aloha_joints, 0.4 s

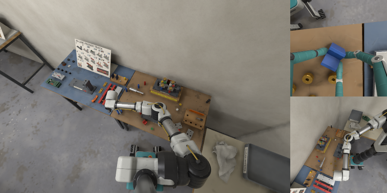R joints 61 -15 -95 68 63 -83 51, 463 272 26, 0 0 -100, 82 57 0, 28, tips 0 -33 200, 12 8 199, -11 8 199. Torso joints 486. Base. Camera 41 4 1171, 45 2 -89, 5 -100 0
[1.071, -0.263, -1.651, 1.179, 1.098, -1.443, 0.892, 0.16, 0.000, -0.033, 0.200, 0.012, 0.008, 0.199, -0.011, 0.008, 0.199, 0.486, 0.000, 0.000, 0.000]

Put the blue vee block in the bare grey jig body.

[1.189, 0.010, -1.578, 1.637, 1.187, -1.585, 0.840, 0.08, 0.000, -0.016, 0.196, 0.006, -0.003, 0.195, -0.005, -0.003, 0.195, 0.486, 0.000, 0.000, 0.000]
